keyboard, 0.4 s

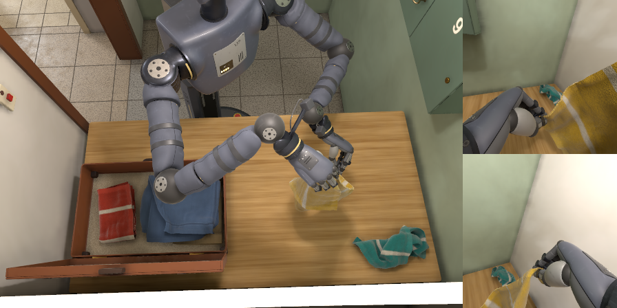R 240 893 274, 50 86 -7, 56 -39 -73, 0, tips 14 45 124, 22 53 127, 3 50 126, -12 47 122, -28 49 109. L 343 1171 378, -1 69 -72, -99 7 8, 0, tips 16 -41 124, 22 -49 125, 4 -45 124, -13 -47 122, -28 -49 109. Base. Camera 1402, -2 94 35, 100 2 0

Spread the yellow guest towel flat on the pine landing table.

R> f27 s16 j2 L> d31 r12 w5 i5 e7 l2
